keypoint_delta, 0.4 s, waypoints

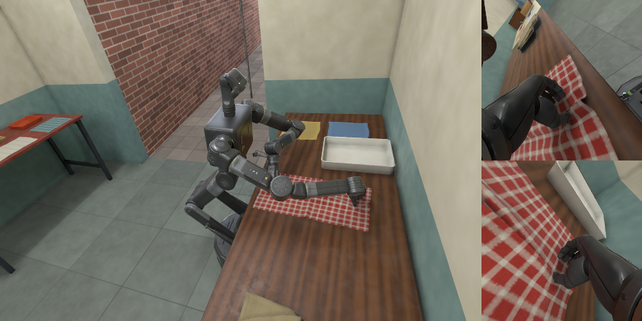R 430 970 914, 20 98 -4, 32 -3 95, 32, tips 14 23 124, 21 70 126, 4 70 125, -12 70 122, -28 72 109. L 42 971 1064, 10 99 -5, 30 2 95, 34, tips 14 -22 124, 21 -72 126, 4 -70 125, -13 -70 122, -28 -73 109. Base. Camera 986, -8 58 81, 99 13 0

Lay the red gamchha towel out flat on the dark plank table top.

R500501498496499492500500506t503494501i500502500m500500500r500500500l500500500 L501505500492499477507500525t502481496i499511498m500505499r500505500l500505500 B500500500
